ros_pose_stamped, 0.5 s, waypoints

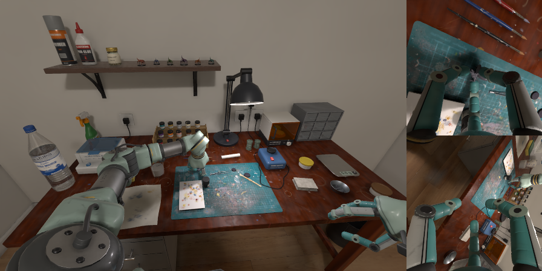R 542 -51 930, -7 67 -74, 48 67 56, 49, tips 0 -35 147, 27 16 147, -27 16 147. L 557 490 774, 27 21 -94, 95 14 30, 20, tips 0 18 146, 17 -8 146, -15 -9 146. Camera 94 60 1371, 64 56 -53, 65 -76 0
right_pose: {position: {x: 0.5415, y: -0.0511, z: 0.9299}, orientation: {x: -0.219, y: -0.907, z: -0.339, w: 0.119}}
right_gripper: {position: 0.0495}
right_thumb: {thumb_x: 0.0000, thumb_y: -0.0352, thumb_z: 0.1466}
right_index: {index_x: 0.0272, index_y: 0.0158, index_z: 0.1465}
right_middle: {middle_x: -0.0272, middle_y: 0.0158, middle_z: 0.1465}
left_pose: {position: {x: 0.5573, y: 0.4895, z: 0.7737}, orientation: {x: 0.635, y: 0.753, z: 0.170, w: 0.033}}
left_gripper: {position: 0.0202}
left_thumb: {thumb_x: 0.0000, thumb_y: 0.0180, thumb_z: 0.1461}
left_index: {index_x: 0.0170, index_y: -0.0082, index_z: 0.1461}
left_middle: {middle_x: -0.0151, middle_y: -0.0087, middle_z: 0.1459}

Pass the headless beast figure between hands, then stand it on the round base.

right_pose: {position: {x: 0.5408, y: -0.0446, z: 0.9220}, orientation: {x: -0.047, y: -0.944, z: -0.325, w: 0.040}}
right_gripper: {position: 0.0476}
right_thumb: {thumb_x: 0.0000, thumb_y: -0.0325, thumb_z: 0.1461}
right_index: {index_x: 0.0277, index_y: 0.0159, index_z: 0.1464}
right_middle: {middle_x: -0.0277, middle_y: 0.0159, middle_z: 0.1464}
left_pose: {position: {x: 0.5509, y: 0.4570, z: 0.7738}, orientation: {x: 0.489, y: 0.855, z: 0.173, w: 0.002}}
left_gripper: {position: 0.0053}
left_thumb: {thumb_x: 0.0000, thumb_y: 0.0164, thumb_z: 0.1456}
left_index: {index_x: 0.0110, index_y: -0.0082, index_z: 0.1451}
left_middle: {middle_x: -0.0121, middle_y: -0.0087, middle_z: 0.1449}
